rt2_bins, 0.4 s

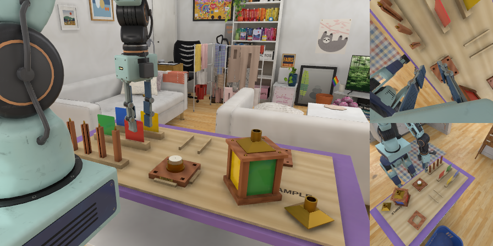R 403 65 160, 0 0 -100, 95 -33 0, 40. Base. Camera -166 -337 406, 85 40 -34, 42 -91 0

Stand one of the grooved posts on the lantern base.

0 119 176 137 127 128 184 181 128 128 128
